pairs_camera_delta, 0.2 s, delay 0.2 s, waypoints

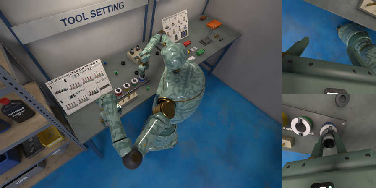R 15 -190 1287, -7 55 83, 41 -74 53, 32. L -178 155 879, -7 56 83, 70 -57 44, 110. Base. Camera 1069, 7 -55 -83

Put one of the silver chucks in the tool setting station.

R: position x=-1 y=+4 z=+7 rotation rx=+0.0 ry=-0.3 rz=-0.3 grip=-32 | L: position x=+0 y=+0 z=+0 rotation rx=+0.2 ry=-0.3 rz=-0.3
